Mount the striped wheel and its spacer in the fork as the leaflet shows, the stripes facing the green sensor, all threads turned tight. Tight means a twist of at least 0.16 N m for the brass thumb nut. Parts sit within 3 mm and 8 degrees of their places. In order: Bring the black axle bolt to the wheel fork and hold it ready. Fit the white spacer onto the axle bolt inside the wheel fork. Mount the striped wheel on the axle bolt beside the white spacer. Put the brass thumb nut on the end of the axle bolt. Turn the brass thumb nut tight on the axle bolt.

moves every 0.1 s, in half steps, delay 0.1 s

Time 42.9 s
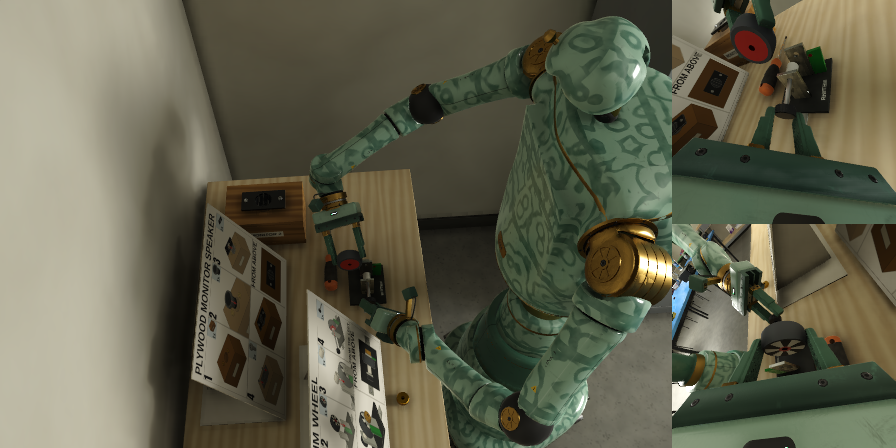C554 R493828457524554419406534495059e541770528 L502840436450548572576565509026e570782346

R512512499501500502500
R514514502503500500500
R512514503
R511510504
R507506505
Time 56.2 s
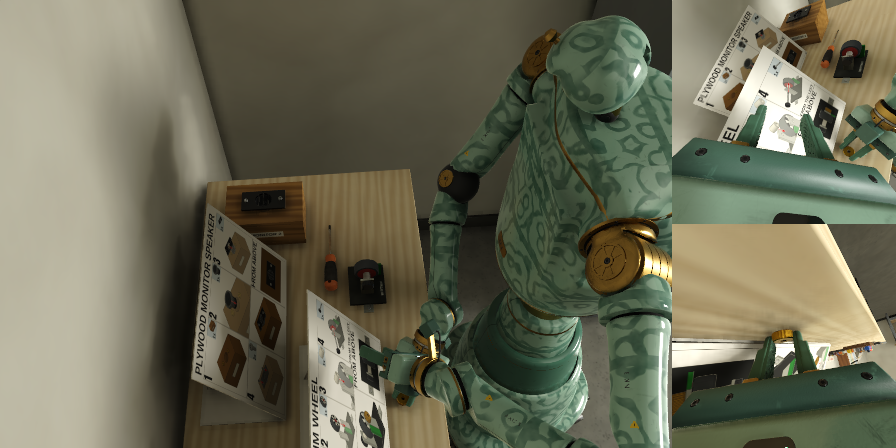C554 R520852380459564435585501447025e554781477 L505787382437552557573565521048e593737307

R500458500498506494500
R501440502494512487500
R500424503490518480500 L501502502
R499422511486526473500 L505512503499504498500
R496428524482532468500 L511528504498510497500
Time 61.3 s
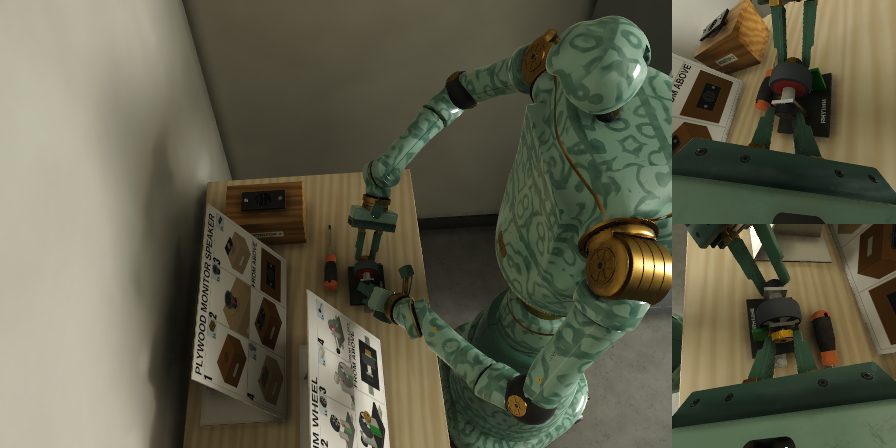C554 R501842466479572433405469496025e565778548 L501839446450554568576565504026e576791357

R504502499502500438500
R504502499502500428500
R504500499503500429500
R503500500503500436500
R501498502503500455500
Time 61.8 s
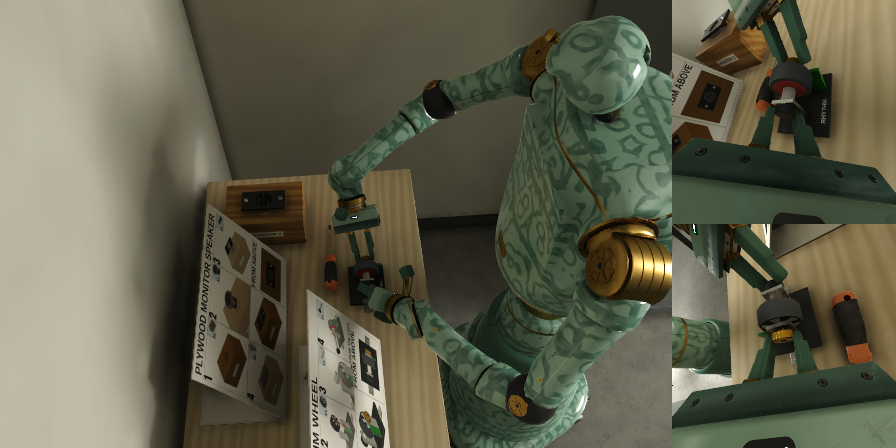C554 R502842466524572435404527495025e550774536 L501839447449553568575565505026e576791358

R501498504503500478500
hold
hold
R499500506500500500510
hold
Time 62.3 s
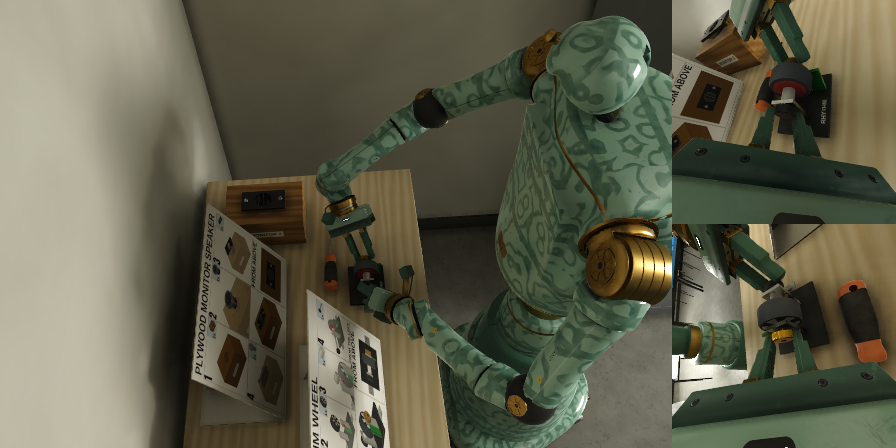C554 R503841466535568436409542495025e544773527 L501839447450553568576565505026e576791357

hold
hold
R500498500
R500492503503500500500
R498484507505498503500
R496480508515496509500
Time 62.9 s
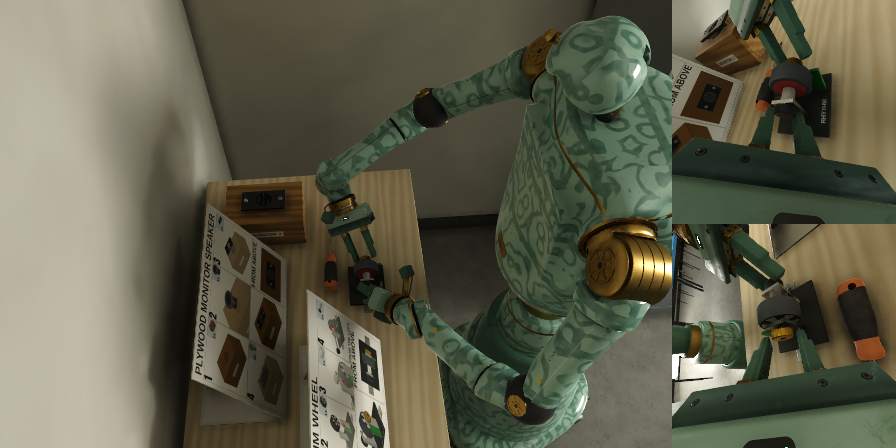C554 R502841467535569437409542495035e544772528 L501839447450553568575565504026e576791357

R496478508524496514500
R498484504534492521500
R500490497544490527500
R502494493549490530500
R502496493549490530500
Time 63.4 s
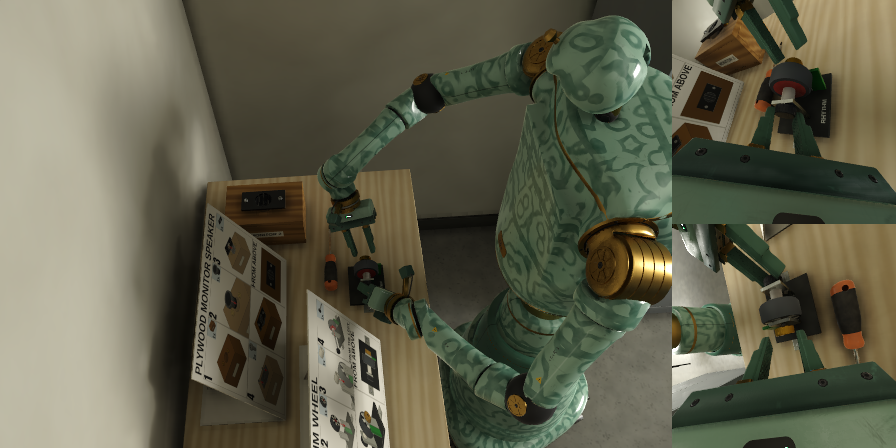C554 R501837468525588458404527499035e542767534 L501839447450553568575565504026e576791357

R503496495545490528500
R502496496540490525500
R502498496529492518500
R500498497519496511500
R502498499509498505500
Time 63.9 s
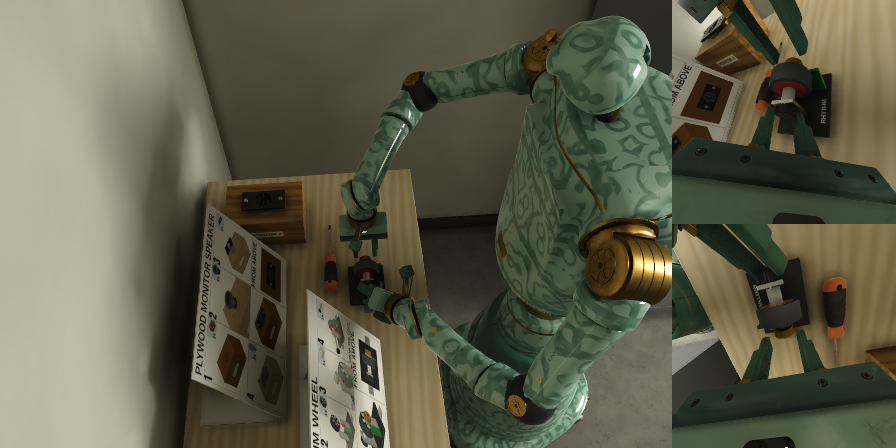C554 R502836467502600495400502496035e537762530 L501839447450553568575565504026e576791357

hold
hold
R508520497
R512546493
R511570494498500501500
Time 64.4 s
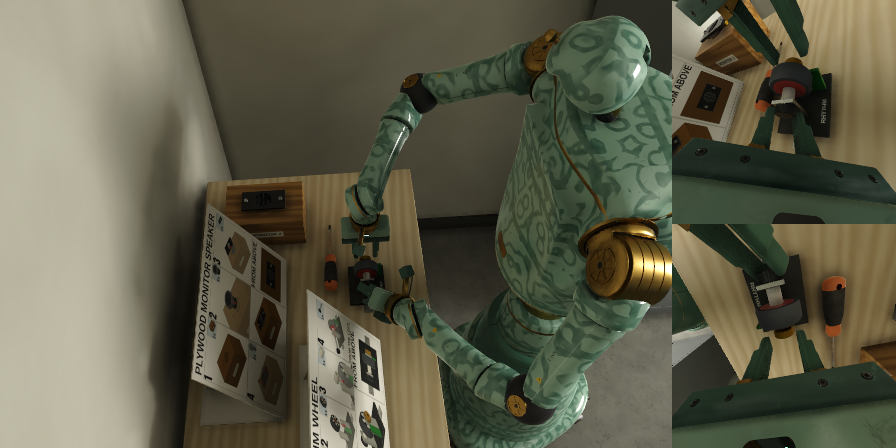C554 R503839466500600499400500495035e537764527 L501839447450553568576565504026e576791357

R506580498
R492556499
R476514499 L500498500
R477458500
R493422501
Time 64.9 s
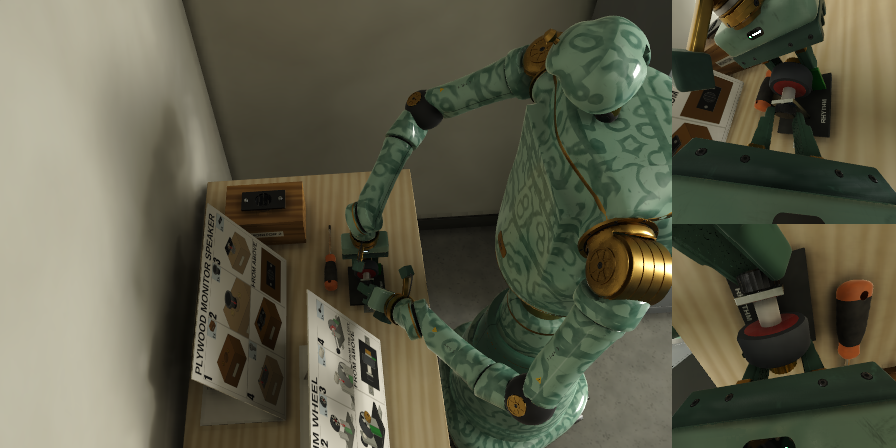C554 R501851465499600499400499495036e539769522 L501839447450553568576565504026e575791357

R510434503500500500500
R525478503
R524540501
R507576499
R490564497
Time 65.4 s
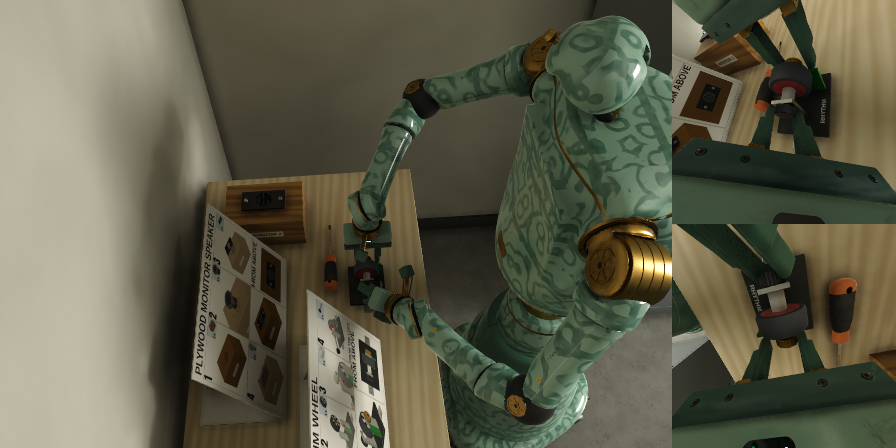C554 R503843466499600499400499495037e538766527 L501839447450554568576565504026e575790357

R474516500
R477458500e484474505
R491422502e481458528
R510436503
R524480501
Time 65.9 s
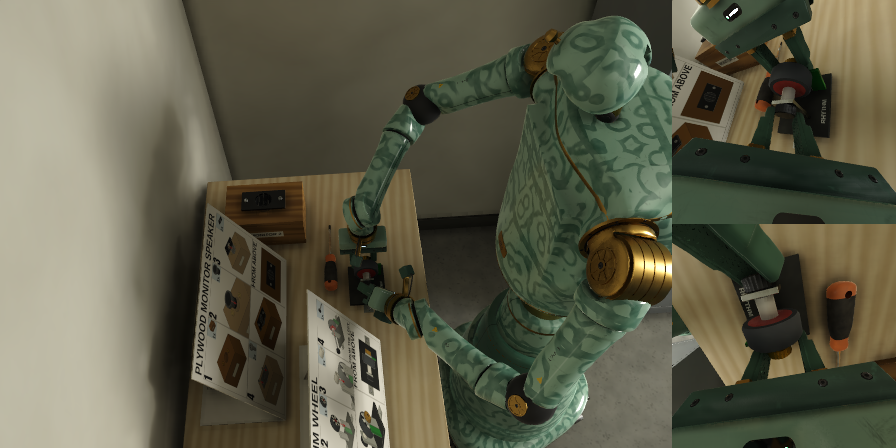C554 R501843465500600499400500494037e537765525 L501839447450553568576565505026e576791358

R523538500
R507576499
R490564500
R474516500
R477456500
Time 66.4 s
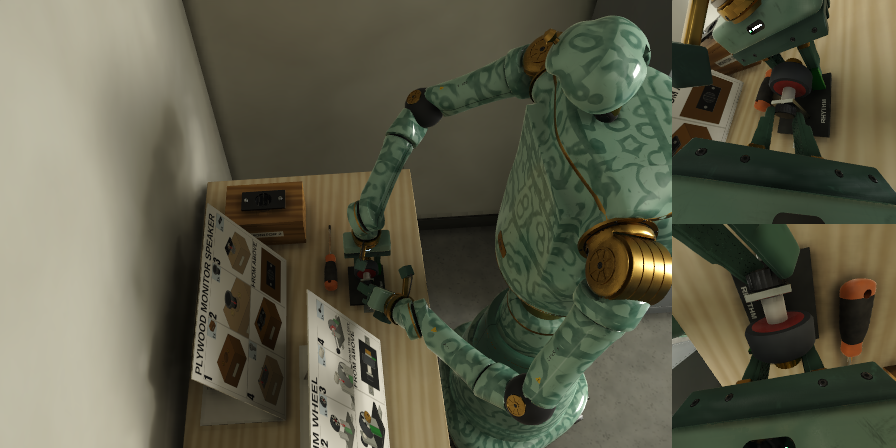C554 R502851466500600499400500495035e539769523 L501839447450553568576565504026e575790357

R493420501
R508436501
R526482500
R523540500
R508576501
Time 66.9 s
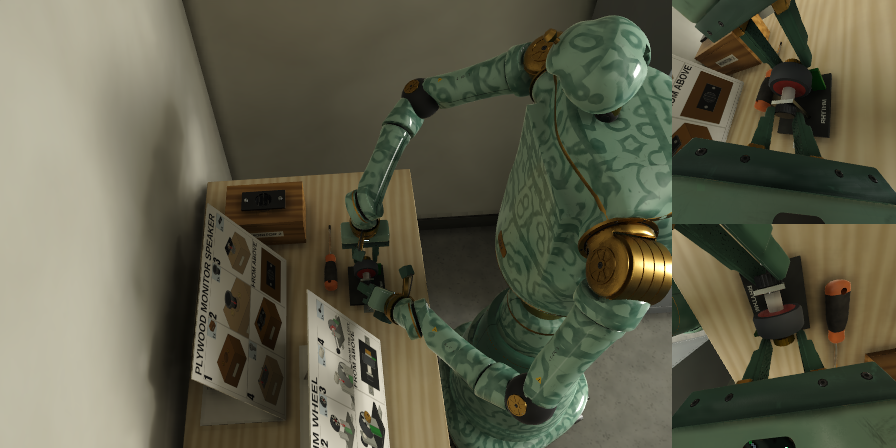C554 R503840466499600499400499495036e537764527 L501839447450553568576565504026e575790357

R489560499
R474518500
R477458500
R493420501
R511434501
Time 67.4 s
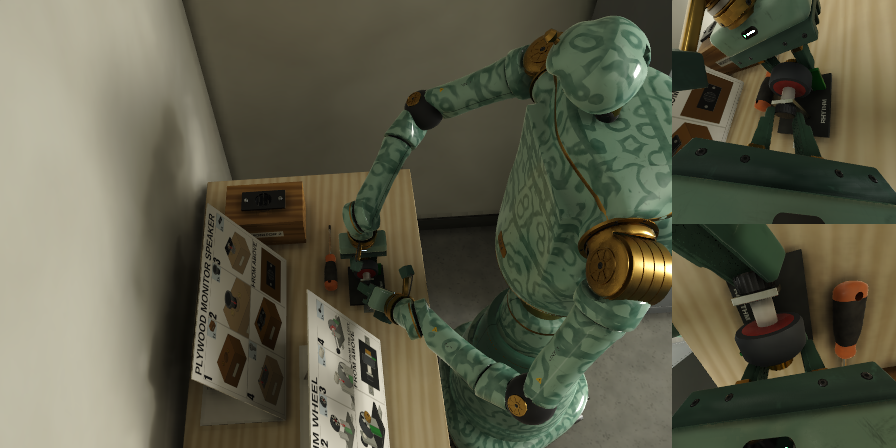C554 R501848465500600499400500495037e538768523 L501839447450553568576565505026e576791357

R524480501
R523540500
R507578499
R489562499
R474518500
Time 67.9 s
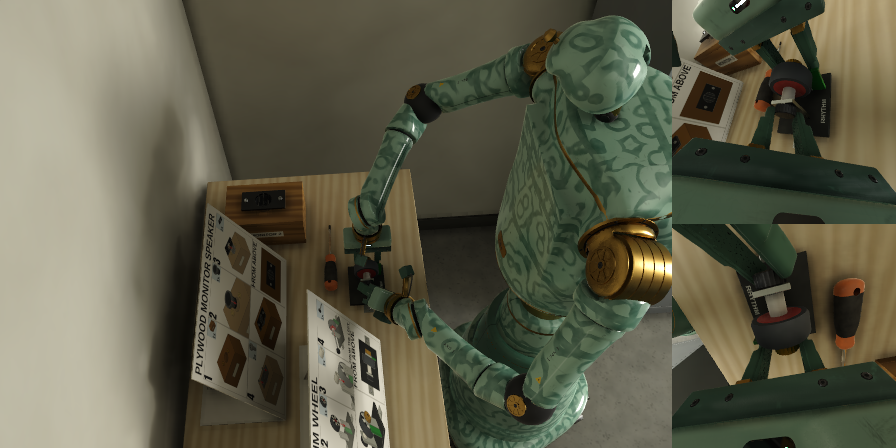C554 R503848466499600499400499495036e539768525 L501839447450554568576565504026e575790357

R477458500
R493420501e481460528
R510434503e488466533
R525480503
R523540500
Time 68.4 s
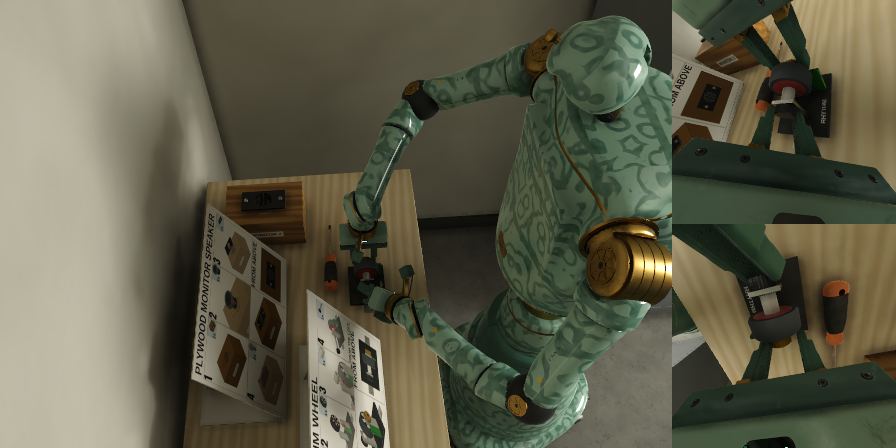C554 R501840466499600499400499495035e537764527 L501839447450553568576565504026e576791357

R509576498
R489562499
R474518500
R477458500
R490420500
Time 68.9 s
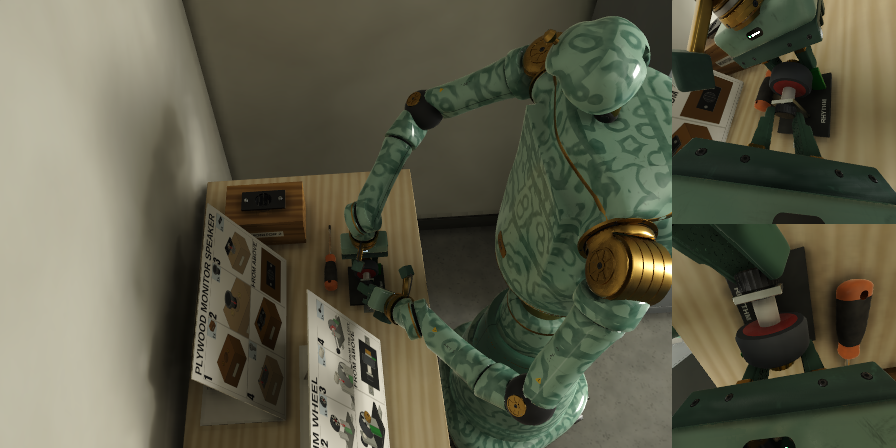C554 R501851466500600499400500495036e538769522 L501839447450553568576565504026e576791357

R490434500
R492472499
hold
hold
R504498502
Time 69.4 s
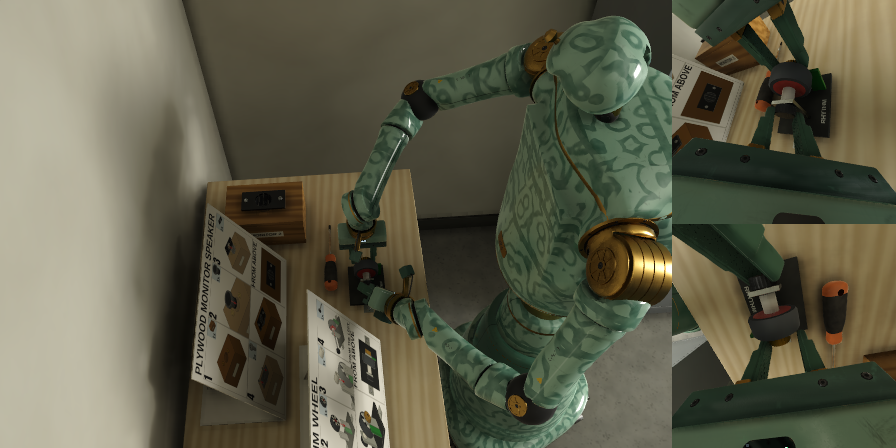C554 R500840465501600499400501494037e536764525 L501839447450553568575565504026e576791357

R514506502
R517540502500502503500
R508568501
R488552497
R470512498
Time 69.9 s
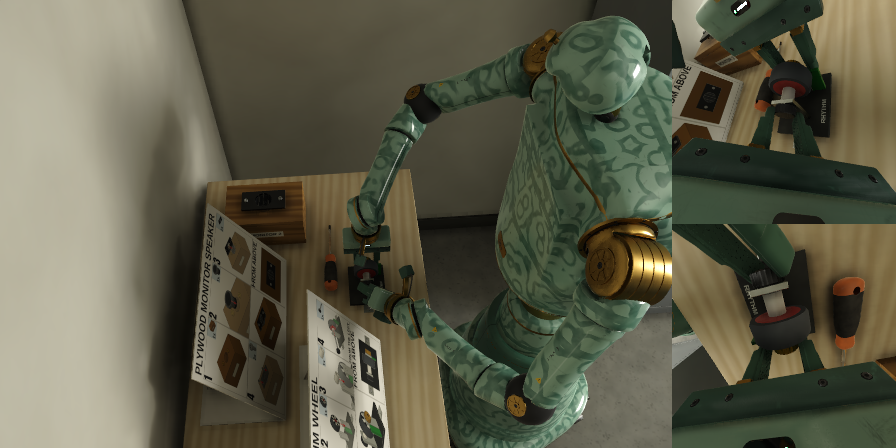C554 R502848466499600499400499495035e539768525 L501839447450553568576565504026e575791357

R474456500
R486418501
R503430500
R518474501
R518534501
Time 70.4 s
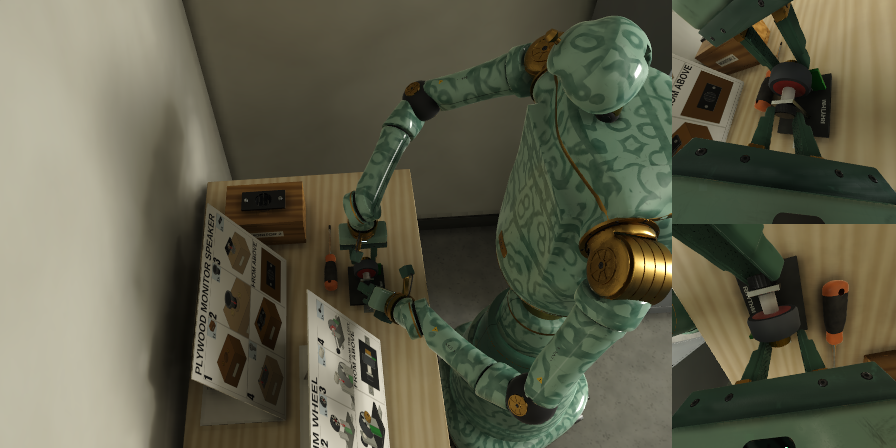C554 R501840466499600499400499495036e537765526 L501839447450553568576565504026e576791357

R508576501
R486560498
R470518498
R477470500
R486442501499500506500e486468521
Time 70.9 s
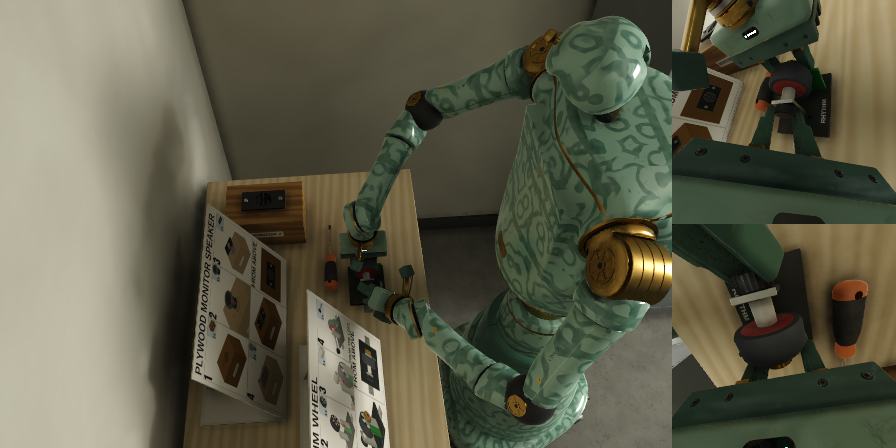C554 R500851465500600499400500495038e539769522 L501839447450553568576565504026e576791357

R491450502500500520500
R496472501498502537500
R497486500499502547500
R497492500499502544500
R497496500498500527500
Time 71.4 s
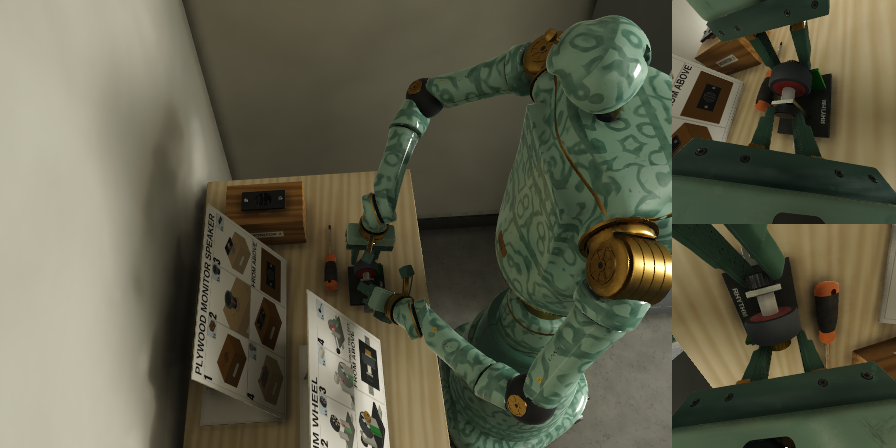C554 R500843466476597498403476495036e540767530 L501839447450553568576565504026e575790357

hold
hold
hold
R500500500500500500465
hold
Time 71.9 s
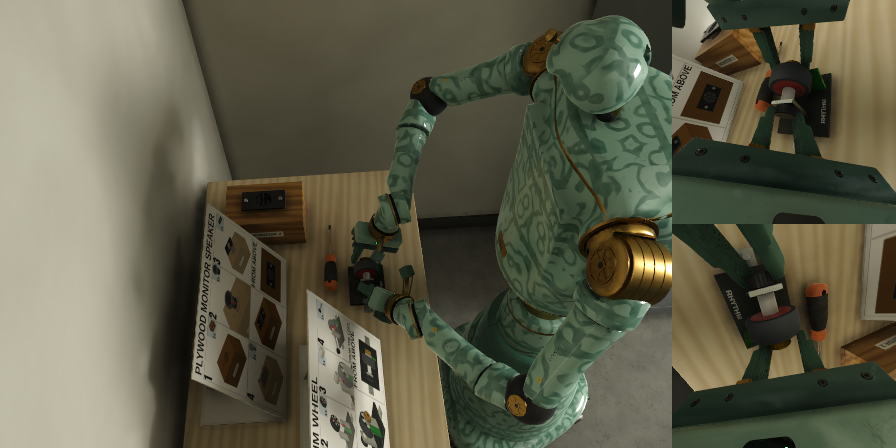C554 R499842466465594497407465496036e542768532 L501839447450553568575565504026e576790357

hold
hold
R493498501500502497500
R494498499501500494500
R497498500502500486500
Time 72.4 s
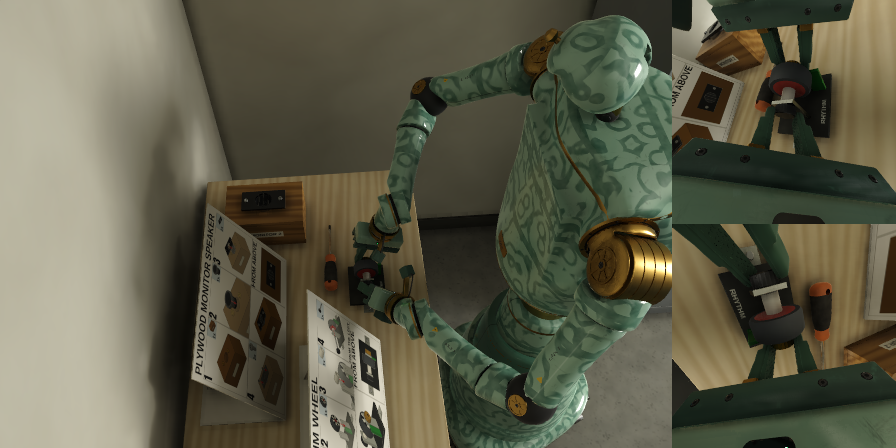C554 R500843466467594497406467495026e542768532 L501839447450553568575566505026e576790357

R500500500500500474500
R503502500501500466500
R506502501500500462500
R506500501501500459500
R506500501502500458500
